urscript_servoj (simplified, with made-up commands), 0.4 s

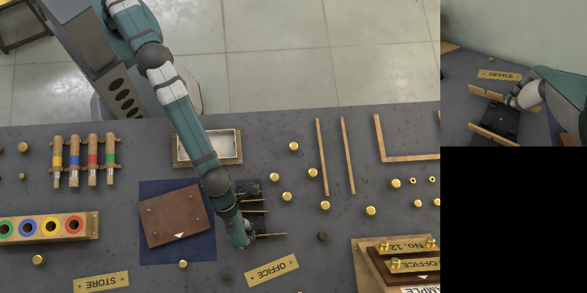R joints 103 59 44 30 40, -90 -812 36, 32 -35 -88, -69 -72 4, 0, tips 15 37 125, 17 50 125, 6 44 72. Torso joints 477. Base. Camera -203 -792 1207, 18 20 -96, 76 -64 1
servoj([1.7940, 1.0343, 0.7657, 0.5188, 0.7007])
rq_move(255)
set_thumb([0.015, 0.037, 0.125])
set_index([0.017, 0.050, 0.125])
set_middle([0.006, 0.044, 0.072])
set_torso([0.477])
set_base([0.000, 0.000, 0.0000])

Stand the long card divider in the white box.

servoj([1.7936, 1.0255, 0.7444, 0.5490, 0.7008])
set_thumb([0.016, 0.047, 0.122])
set_index([0.018, 0.047, 0.124])
set_middle([0.006, 0.044, 0.069])
set_base([0.000, 0.000, -0.0001])
